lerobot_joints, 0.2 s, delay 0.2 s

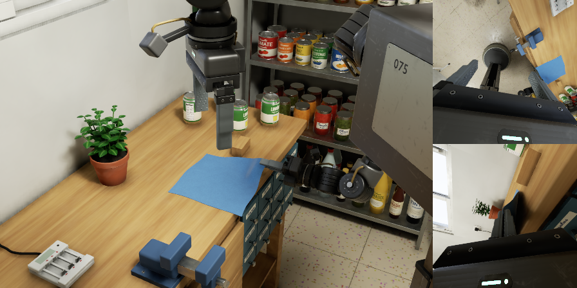R joints -46 19 -10 86 70 16 109, 142 -571 928, 71 -70 0, -37 -38 -85, 2. L joints 151 -13 -131 90 -26 58 -154, 453 -56 1392, 0 0 -100, 0 -100 0, 110. Torso joints 932. Camera 619 530 1723, -24 -82 -52, -96 29 -1
{"right_j1.pos": -45.6, "right_j2.pos": 19.5, "right_j3.pos": -9.7, "right_j4.pos": 85.9, "right_j5.pos": 69.7, "right_j6.pos": 15.7, "right_j7.pos": 108.9, "right_grip.pos": 2, "left_j1.pos": 150.8, "left_j2.pos": -13.4, "left_j3.pos": -131.3, "left_j4.pos": 89.7, "left_j5.pos": -26.4, "left_j6.pos": 58.5, "left_j7.pos": -154.3, "left_grip.pos": 100, "t1.pos": 931.7}

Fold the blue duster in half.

{"right_j1.pos": -44.3, "right_j2.pos": 20.6, "right_j3.pos": -12.6, "right_j4.pos": 102.1, "right_j5.pos": 68.8, "right_j6.pos": 8.7, "right_j7.pos": 50.6, "right_grip.pos": 0, "left_j1.pos": 150.8, "left_j2.pos": -13.4, "left_j3.pos": -131.3, "left_j4.pos": 89.6, "left_j5.pos": -26.4, "left_j6.pos": 58.5, "left_j7.pos": -154.3, "left_grip.pos": 100, "t1.pos": 931.6}
